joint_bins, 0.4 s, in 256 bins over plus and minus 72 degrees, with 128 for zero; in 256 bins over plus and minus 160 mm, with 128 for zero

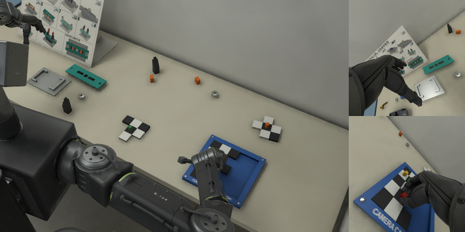R joints 79 108 -105 129 48 -36 44, 362 -425 33, 2 0 -100, 100 -5 2, 14, tips 12 26 104, 20 52 105, 5 52 105, -9 35 47, -18 35 43. L joints 103 69 -83 118 75 -81 50, 498 274 257, 0 0 -100, -100 0 0, 81, tips 13 10 103, 18 -89 104, 3 -90 105, -11 -90 102, -24 -88 86. Torso joints 658. Base. Camera -346 -572 1110, 61 24 -75, 37 -93 0

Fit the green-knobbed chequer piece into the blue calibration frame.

131 122 141 137 151 118 104 64 128 128 128 128 128 128 128 128 128 128 127 132 128 127 130 128 128 128 128 128 128 128 255 128 128 128 128 128 128 128 128 128 128 128 128 128 128 128 128 128 128 128
